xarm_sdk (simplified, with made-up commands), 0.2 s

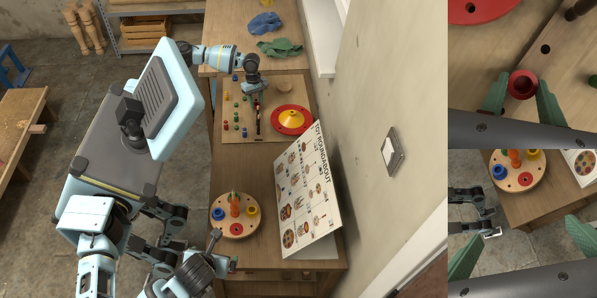R 412 -280 256, 4 54 -84, 100 -9 -1, 110. L 463 543 46, 13 -24 -96, -86 -51 1, 37. Base. Camera 550 -625 1190, -14 61 -78, 99 14 -6
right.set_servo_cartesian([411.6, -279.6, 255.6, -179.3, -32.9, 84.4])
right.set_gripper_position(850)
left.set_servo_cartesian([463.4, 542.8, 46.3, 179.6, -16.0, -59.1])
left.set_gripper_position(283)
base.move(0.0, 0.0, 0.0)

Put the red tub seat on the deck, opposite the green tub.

right.set_servo_cartesian([411.7, -279.5, 255.6, -179.3, -32.9, 84.4])
left.set_servo_cartesian([463.5, 542.7, 51.3, 179.6, -15.8, -59.1])
left.set_gripper_position(2)
base.move(0.0, 0.2, 0.0)
